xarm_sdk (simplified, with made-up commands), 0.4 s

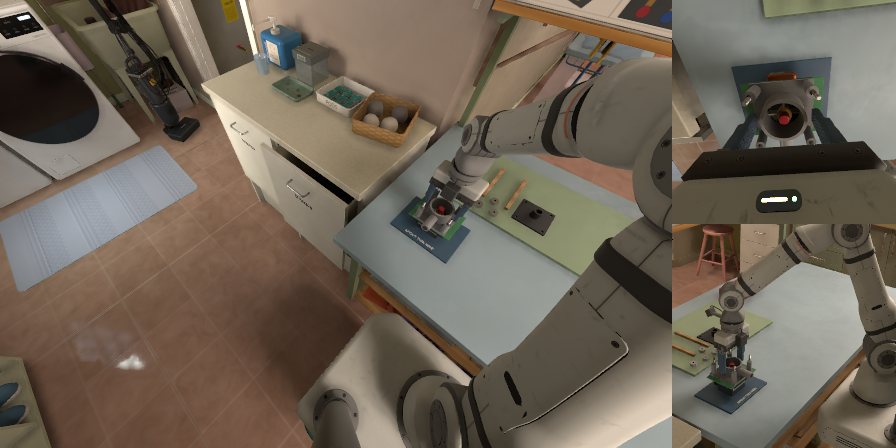R 443 253 104, 0 0 -100, 0 -100 0, 78. Base. Camera -26 198 626, 38 36 -85, 69 -72 0
arm.set_servo_cartesian([443.0, 253.2, 104.2, 179.9, 0.0, 0.2])
arm.set_gripper_position(605)
base.move(0.0, 0.0, 0.0)

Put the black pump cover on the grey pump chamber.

arm.set_servo_cartesian([454.8, 242.8, 155.9, 180.0, -0.1, 0.2])
base.move(0.1, 0.0, 0.0)
